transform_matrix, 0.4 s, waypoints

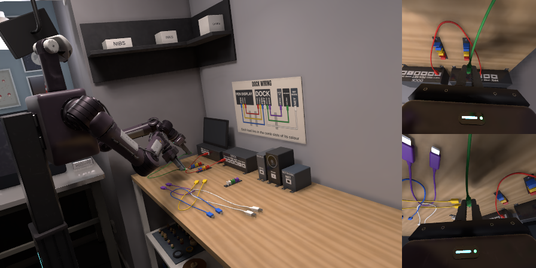R 552 -33 73, 34 -40 -85, 77 64 0, 11. L 691 86 103, 51 -13 -85, 26 97 0, 11. Base. Camera -225 -1213 554, 61 76 -22, 75 -64 -15
right matrix: -0.543 0.769 0.336 0.552 0.657 0.639 -0.400 -0.033 -0.523 0.004 -0.853 0.073; gripper: 0.011
left matrix: -0.825 0.255 0.505 0.691 0.218 0.967 -0.132 0.086 -0.522 0.001 -0.853 0.103; gripper: 0.011
base: 0.000 0.000 0.000

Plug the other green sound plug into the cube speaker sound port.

right matrix: -0.788 0.384 0.482 0.577 0.329 0.923 -0.197 -0.085 -0.520 0.003 -0.854 0.134; gripper: 0.000
left matrix: -0.848 0.110 0.519 0.639 0.095 0.994 -0.054 0.108 -0.521 0.003 -0.853 0.148; gripper: 0.000
